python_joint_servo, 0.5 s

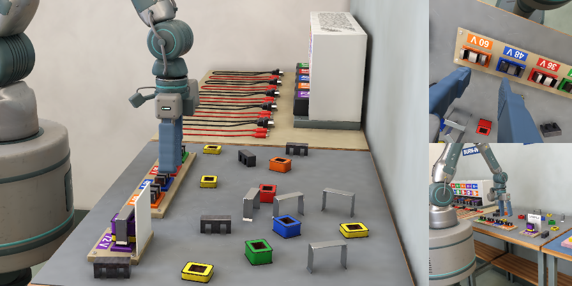R joints 32 22 129 -1 29 -10, 376 -218 76, 0 -1 -100, 37 93 -1, 56. Torso joints 163. Camera 152 -1392 481, 25 92 -29, 97 -26 0
arm.servo_j([0.558, 0.378, 2.250, -0.011, 0.504, -0.168])
arm.gripper.move(0.056)
torso.move(0.163)

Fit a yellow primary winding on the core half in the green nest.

arm.servo_j([0.352, 0.515, 2.090, -0.004, 0.526, -0.016])
